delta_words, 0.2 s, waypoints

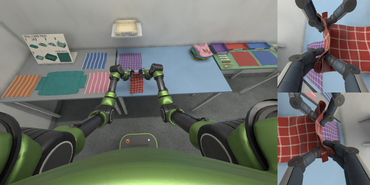R 18 737 618, -53 51 67, -2 -80 60, 0, tips 0 -5 144, 12 7 146, -12 8 146. L -59 742 617, 49 51 70, 1 80 -60, 0, tips 0 6 143, 12 -6 145, -12 -7 145. Base. Camera 1633, 0 88 47, 100 0 0

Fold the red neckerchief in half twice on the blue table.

R down 8 away 8 tipnear 1 open 1t500505498i500494498m500496498 L down 9 away 7 tipnear 1t500487493i500512495m500511495 B500500500
